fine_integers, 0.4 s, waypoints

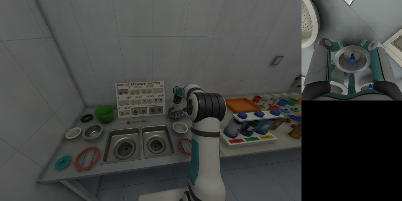R 647 -112 869, 1 0 -100, 97 -26 1, 63, tips 0 -38 146, 33 -10 147, 23 32 146, -24 33 146, -34 -11 147. Base. Camera 30 175 1482, 81 -10 -57, -13 -99 0
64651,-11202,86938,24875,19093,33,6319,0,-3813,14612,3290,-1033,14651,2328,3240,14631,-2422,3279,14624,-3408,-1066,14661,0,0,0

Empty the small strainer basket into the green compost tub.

64680,-11176,86930,24876,19096,29,7101,0,-4352,14636,3739,-1180,14684,2602,3644,14671,-2726,3698,14667,-3859,-1210,14697,-8,-10,0
